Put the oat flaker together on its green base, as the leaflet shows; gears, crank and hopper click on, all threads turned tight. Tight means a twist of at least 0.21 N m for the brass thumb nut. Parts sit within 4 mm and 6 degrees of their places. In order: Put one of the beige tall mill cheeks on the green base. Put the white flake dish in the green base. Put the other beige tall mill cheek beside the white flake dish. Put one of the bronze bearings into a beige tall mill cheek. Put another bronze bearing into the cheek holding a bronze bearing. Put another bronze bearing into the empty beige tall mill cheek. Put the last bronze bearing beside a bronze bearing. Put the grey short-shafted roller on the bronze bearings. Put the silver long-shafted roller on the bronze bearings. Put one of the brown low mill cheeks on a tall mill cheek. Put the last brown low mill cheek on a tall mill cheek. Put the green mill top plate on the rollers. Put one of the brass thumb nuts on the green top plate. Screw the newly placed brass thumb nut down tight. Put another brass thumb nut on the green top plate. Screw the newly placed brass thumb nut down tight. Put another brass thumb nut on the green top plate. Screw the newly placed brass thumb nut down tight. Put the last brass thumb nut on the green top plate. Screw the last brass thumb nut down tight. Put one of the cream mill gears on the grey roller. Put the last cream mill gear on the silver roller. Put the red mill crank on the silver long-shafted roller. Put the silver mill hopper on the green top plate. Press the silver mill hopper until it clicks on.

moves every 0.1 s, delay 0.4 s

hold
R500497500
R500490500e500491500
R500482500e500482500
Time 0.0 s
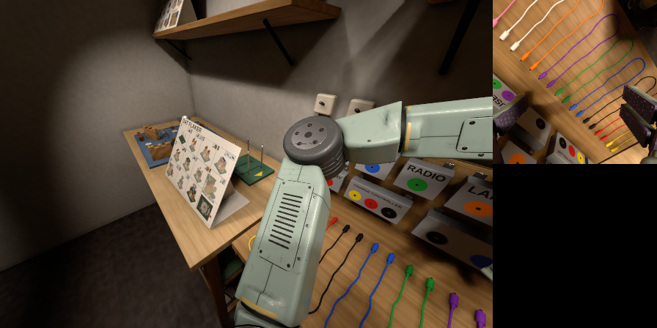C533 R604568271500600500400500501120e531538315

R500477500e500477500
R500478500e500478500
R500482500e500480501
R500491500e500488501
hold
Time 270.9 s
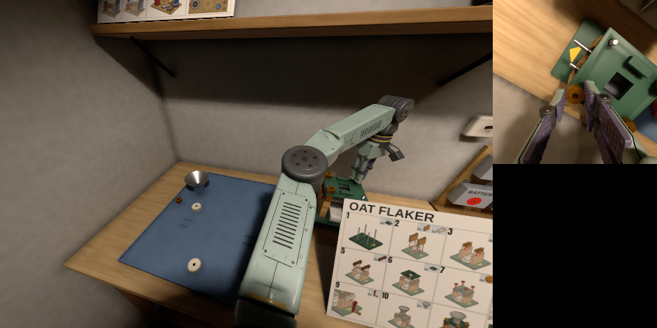C533 R606595370500600500405500469026e531557324

hold
R499498500
R497491499
R492483498
R479482495500498500500
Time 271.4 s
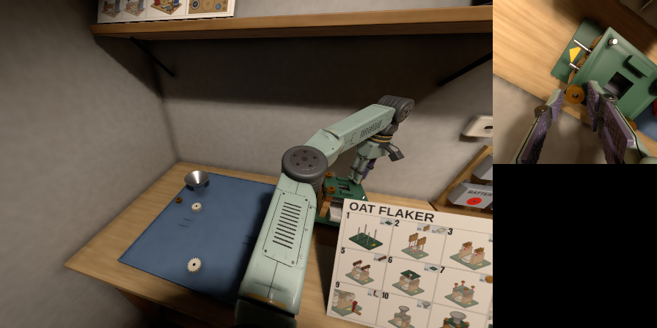C533 R606595370500600500405500470038e531557324

R466486493500495500500
R454491493500493500500
R448494492499491500500
R446497492499490500500
R445498493499490500503
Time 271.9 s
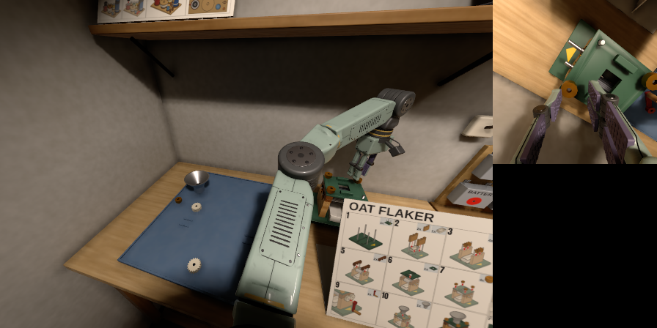C533 R601590369500600500405500469038e527554325

R443499494499490500500
R444501495499490501500
R444502495499490501500
R445502496499490500500
R445503497499490500500
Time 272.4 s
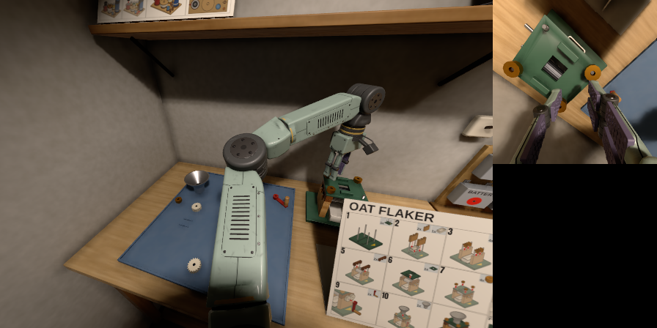C533 R575587365500600501411501455039e496551328

R443504498499490500500
R444504499499490501500
R445504500499490501503
R446504500499491501503
R445505501500491500500
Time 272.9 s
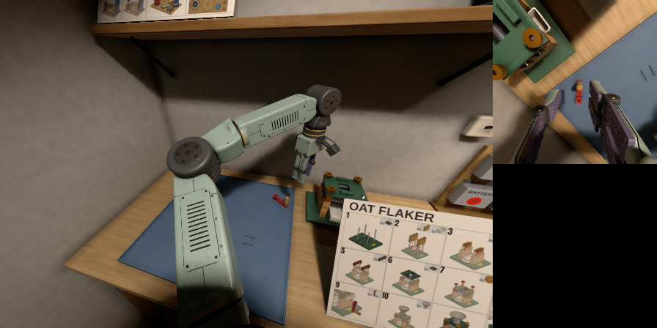C533 R546588363501600501420501440041e469552323

R445506502500490500500
R445506503500490500500e469494470
R445507503499490501500e473491469
R445507503499490501500e475497472
R446508504500490500500
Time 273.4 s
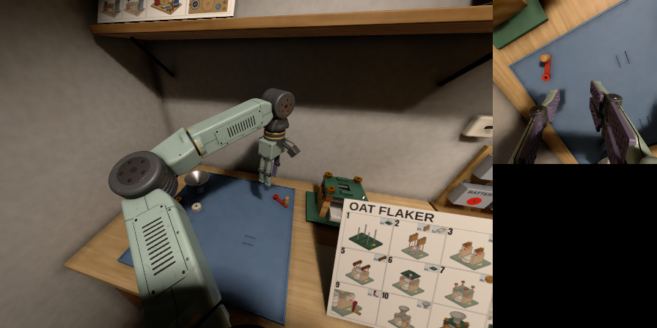C533 R517590363500600500432500427044e447555312

R446508505500491500500
R445509506500490501500
R446510506500490501500
R446511507500490501500
R447511508500491500500
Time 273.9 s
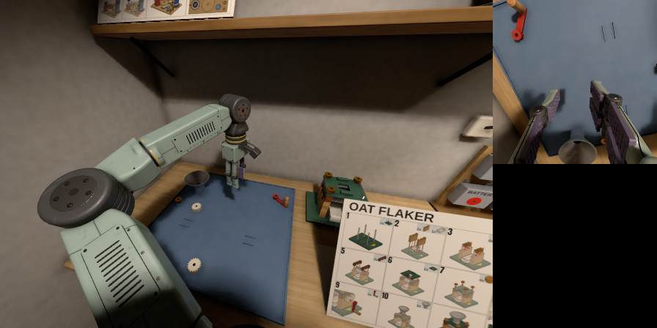C533 R489594364501600500446500416044e432555297

R448512509500490500500
R449513509500490501500
R448516510500490501500
R451518511500491501500
R454521511501492501500
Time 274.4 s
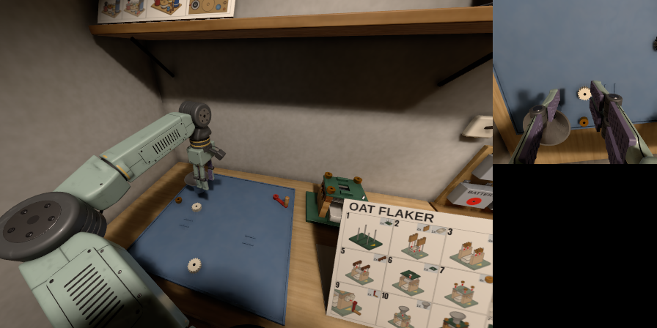C533 R460599368501600500462500408044e424559288

R460523511501493500500
R472522508501495500500
R485519505
R495511502500500501500
hold
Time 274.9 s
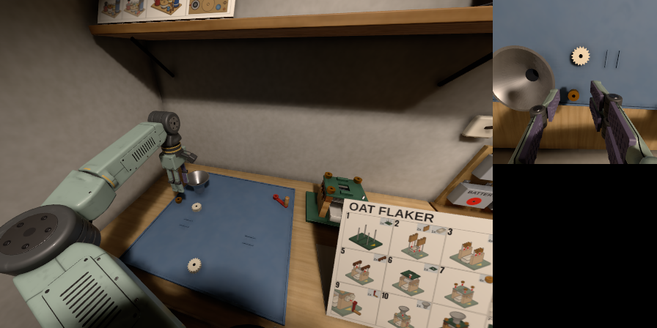C533 R433608373500600499478500402044e422564285

hold
hold
hold
R501509501
R501518501501500501500
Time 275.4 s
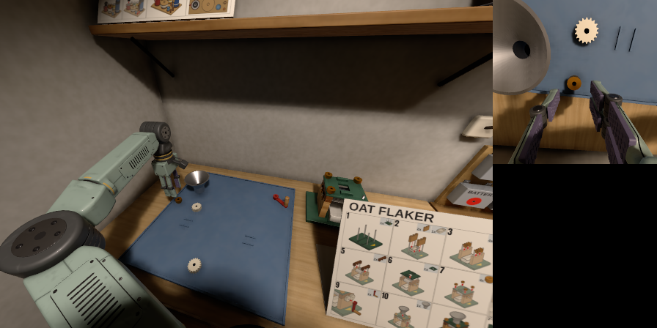C533 R425616375500600499482500402044e421568286

R500526501
R500526500
R500523500
R500517500
R500509500
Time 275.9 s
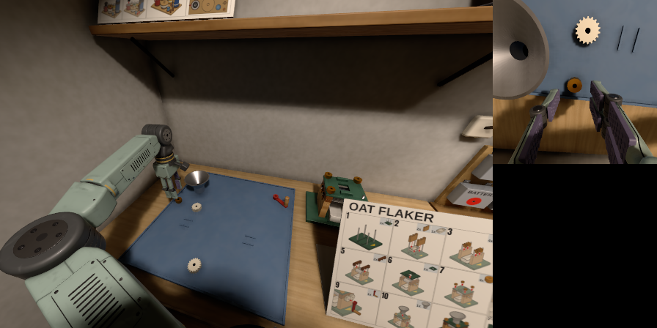C533 R426619375500600500482500402044e421570286

hold
hold
R500499500500500500477
hold
hold
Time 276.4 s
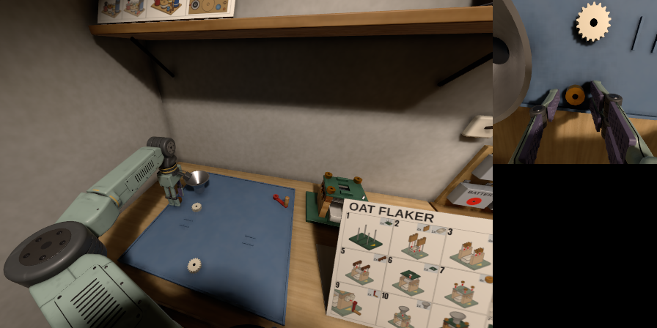C533 R425629375499600500482500402044e420575285

hold
hold
hold
hold
hold
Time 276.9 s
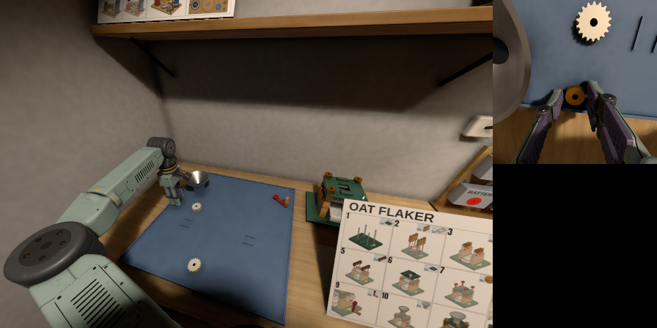C533 R425629375499600500482500402030e420575285

hold
hold
R502489498
R505479495500499499500
R516474488500494499500
R527475481500487500500
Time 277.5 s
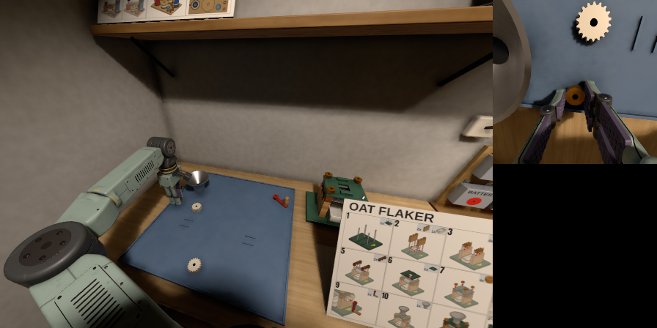C533 R425629375499600500482500402026e420575285

R538478476499480500500
R544479474499475500500
R547481474499472499500
R549482475500471499500
R550484476500471499500
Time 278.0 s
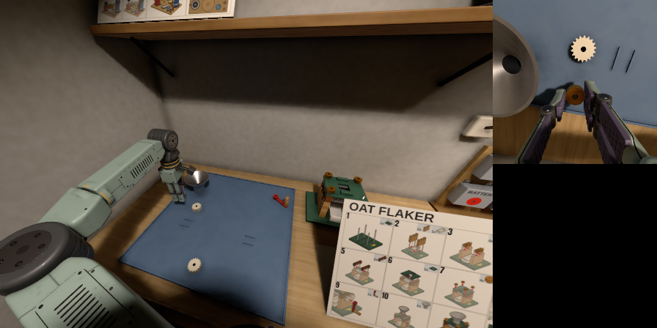C533 R434619369499600501495501400026e419570282

R552484477499471499500
R553485479499472499500
R554485481499472499500
R554486483500471499500
R553486484500471500500e514485516
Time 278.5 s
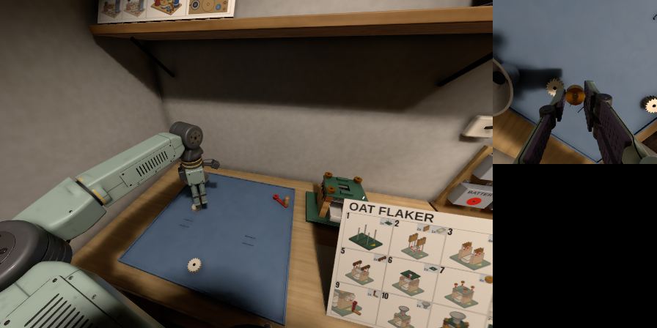C533 R459609356499600501544501410026e418561276

R556487485500471500500e516491523
R556487487500472499500e518496528
R556487489500472499500e521493529
R556488490500471499500e525494532
R555489491500471499500e528496534
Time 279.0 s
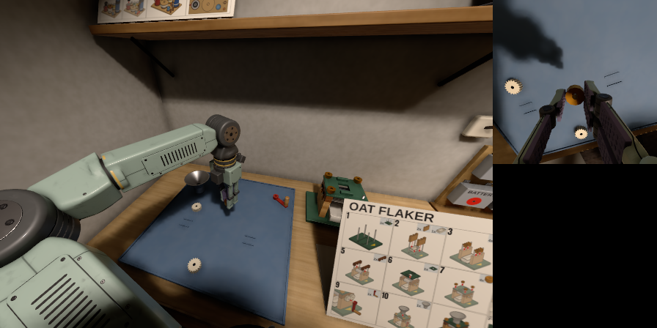C533 R487602347499600500582501443026e424550281

R556489493500471499500e532499537
R555489495500472499500e536494533
R557490496500472499500e541495533
R556490497500471500500e543499533
R556491499500471500500e546499531
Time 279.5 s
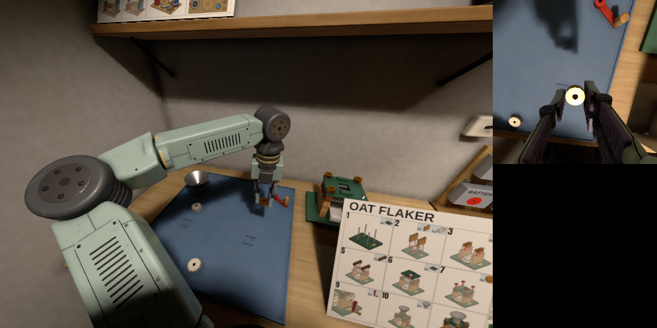C533 R516595341499600500600501491026e436547297

R556492501500472499500e548500528
R558492502500472499500e551499524
R557492504500471499500e553495518
R556493506501471500500e553500516
R555494508501472500500e554501513
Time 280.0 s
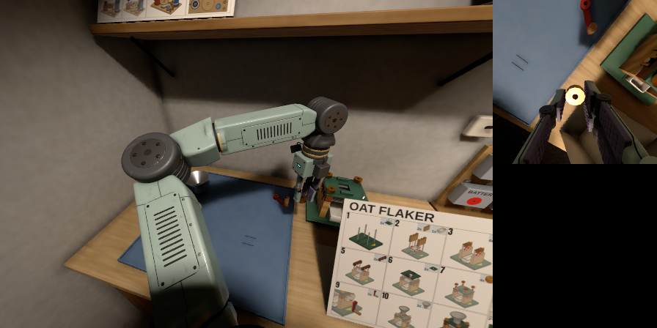C533 R546590340499600500591501541026e458545314

R556496510501472500500
R552497511501474499500
R549498511501475499500
R541502512501482499500
R533505512501489499500
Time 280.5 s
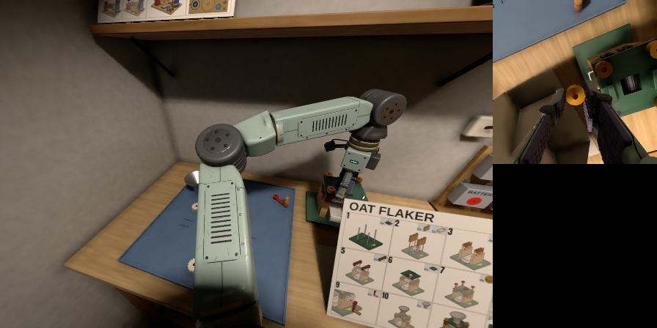C533 R576587343499600499559501581026e487545324

R520511509501494499500
R510515505
R503511502
R500504501
hold
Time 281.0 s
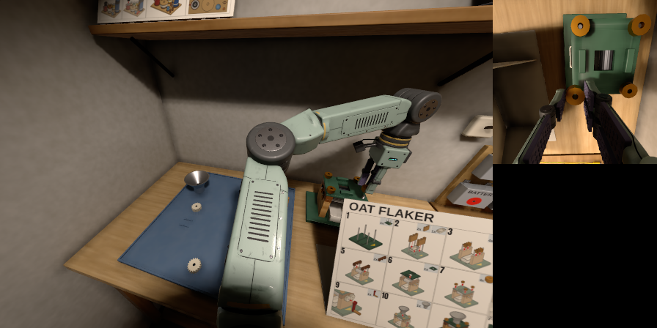C533 R598588348500600499529501596026e511544324

hold
hold
R500502501
R499504501
R499505501
R500505500
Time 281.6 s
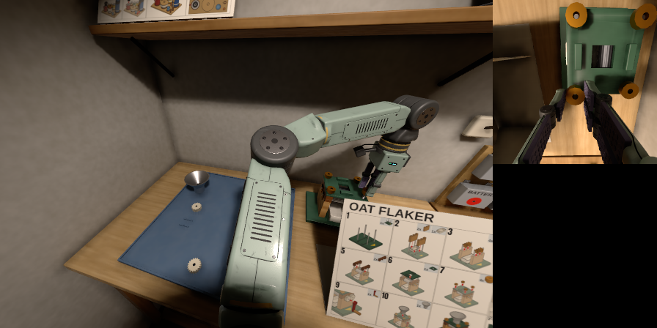C533 R599591349500600500528500596026e513546325

R500504500
R500504500
R500505500
R500505500
R500505500
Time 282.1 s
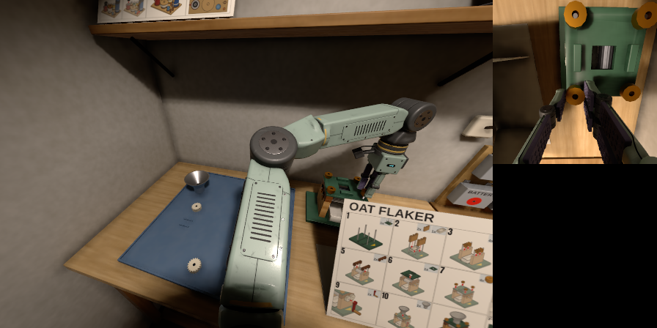C533 R599593349500600500528500596026e513546325

R500504500
R500504501
R500500500
R500500501
hold
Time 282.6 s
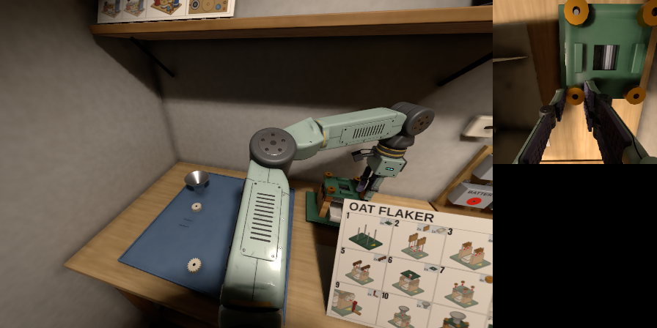C533 R599595349500600500528500596026e513547326

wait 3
R500500501500501500500
R500501501500515501500
R500501501500532501500
R500501501500543500500
R500501501500548500500
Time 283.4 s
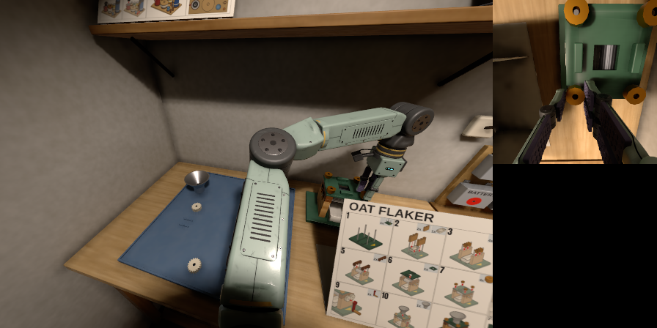C533 R599595349500600500528500596026e513547326

R500501501500549500500
R500501501500548500500
R500501501500548500500
R500502501500550500500
R500502501500550500500
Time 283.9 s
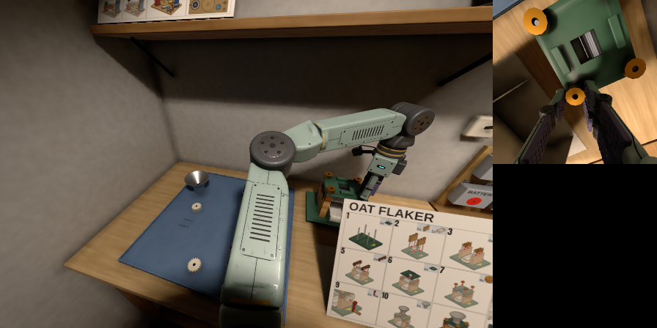C533 R599595349499600500575500567026e513550327

R500501501500549500500
R500501501500548500500
R500502500500548500500
R500502500500549500500
R500502500500549500500
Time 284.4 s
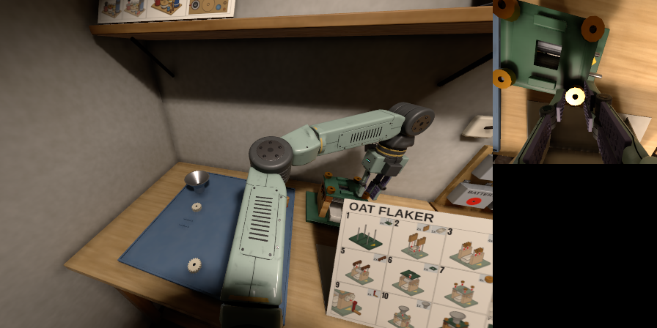C533 R599596349500600500599500485026e513554328

R500501500500549500500
R500501500500548500500
R500501500500548500500
R500502500500548500500
R500501500500548500500
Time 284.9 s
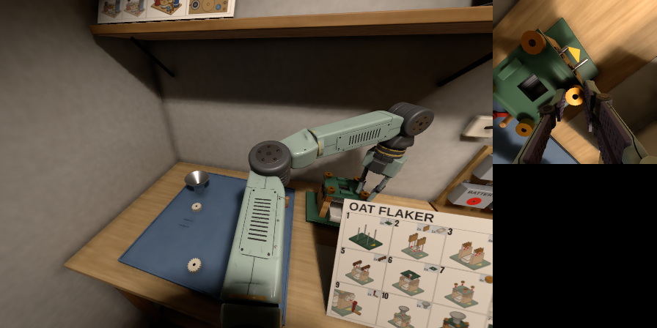C533 R599596349500600500552500415026e514557329

R500501500500549500500
R500501500500549500500
R500501500500548500500
R499501500500548500500
R499501500500548500500
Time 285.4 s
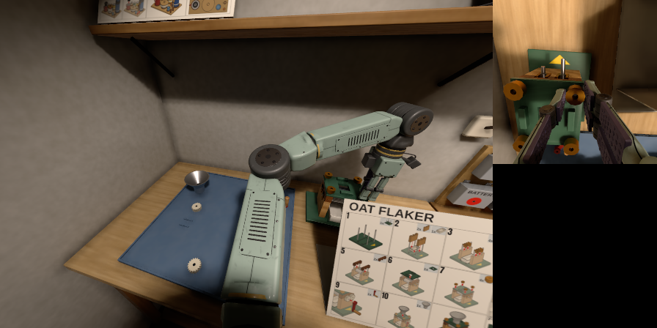C533 R599596349501600500469500405026e514559330

R499501500500548500500
R499501500500549500500
R499501500500549500500
R499501500500548500500
R499501500500548500500
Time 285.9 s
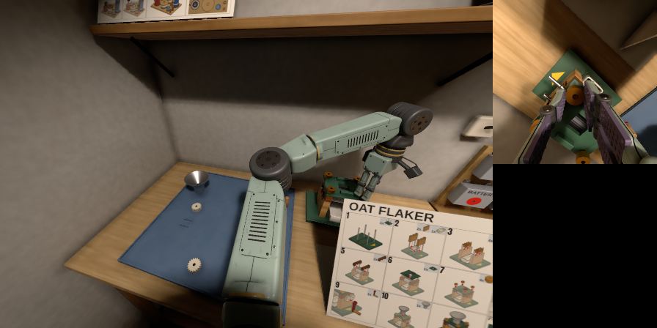C533 R599596349501600500407500463026e515561330

R499500500500547500500
R499501500500546500500
R499501501500540500500
R499501501500523500500
hold
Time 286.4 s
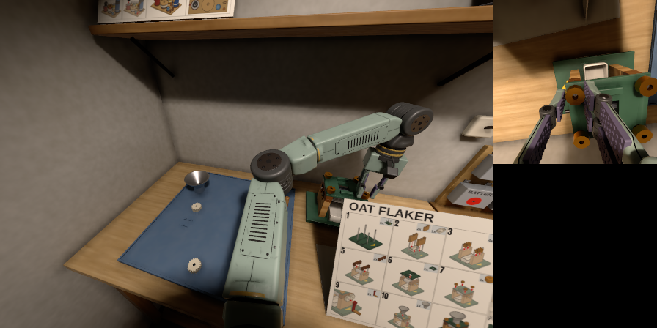C533 R599596349500600499413500549026e516563330

hold
R500500500500481500510e494481496
R499500501500461500500e493471494
R499500501500449500500
R500499500500445500500
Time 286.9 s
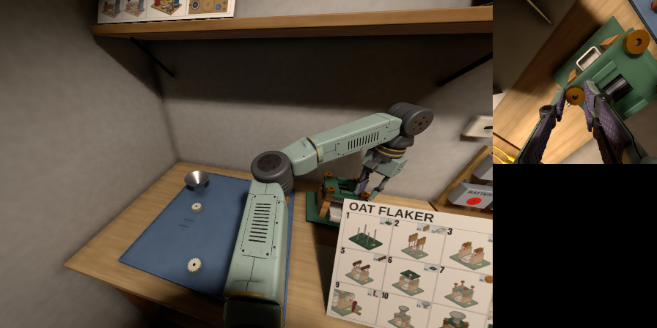C533 R599596349500600499451500587026e516564331

R501500500500442500500
R500499500500443500500
R500499500500442500500
R500499500500442500500
R500499499500444500500
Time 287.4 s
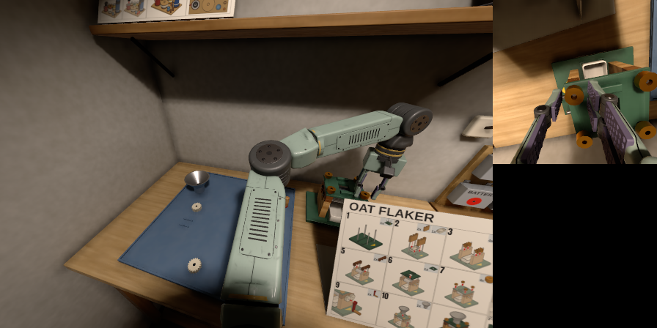C533 R599596349500600500404500529036e514555328

R500500500500443500500
R500500500500443500500
R500499500500442500500
R500499500500443500500
R500500500500442500500e499496498
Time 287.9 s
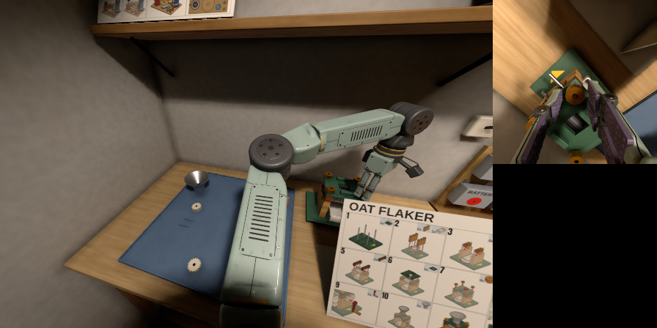C533 R599595349500600500421500439036e513551327

R500500500500442500500e499505502
R500500500500443500500
R500500500500443500500
R500500500500443500500e499496498
R500500500500444500500e500505502
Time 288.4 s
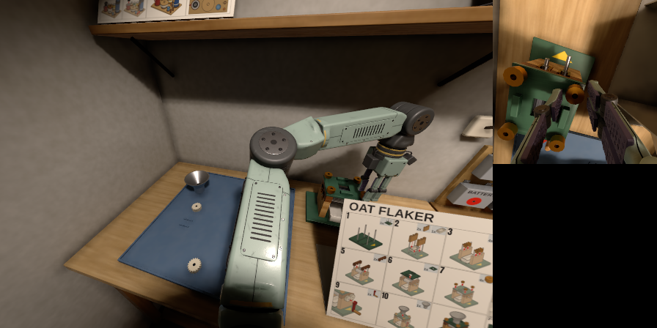C533 R599595349500600500523500403036e513548326

R500501500500443500500
R500500500500442500500e500497499
R500499500500442500500e500502501
R500500500500448500500
R500501500500458500485
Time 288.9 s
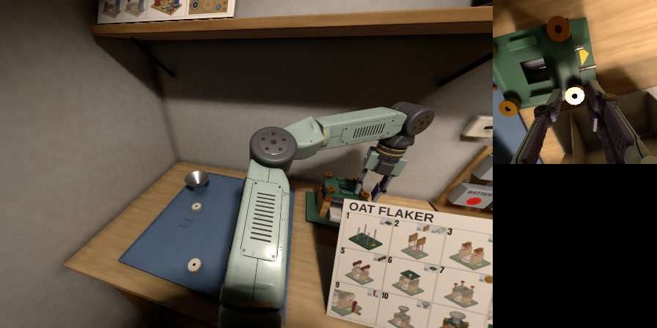C533 R599595349500600500591500459036e513547325

R500500500500491500500
R500499500500525500500
R500500500500547500500
R500500500500554500500
R500501500500558500500
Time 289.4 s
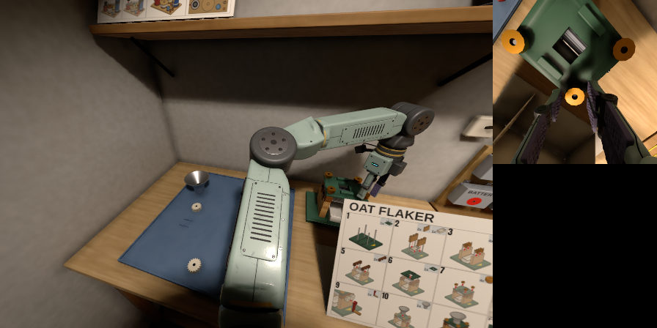C533 R599596349500600500586500551035e513546325

R500501500500558500500
R500501500500558500500
R500501500500557500500
R500501500500557500500
R500501500500558500500
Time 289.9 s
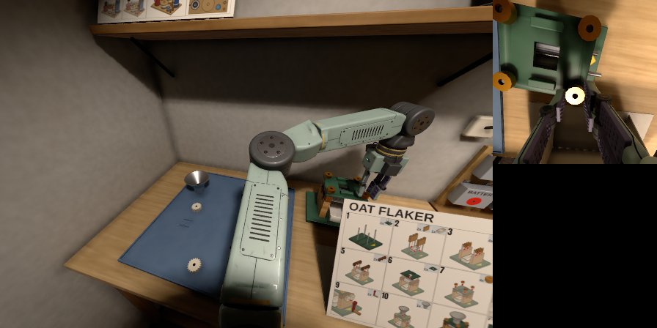C533 R599595349500600500598500479026e513550327

R500501500500557500500
R500501500500559500500
R500501500500558500500e503511503
R500501500500557500500
R500501500500558500500e500499500
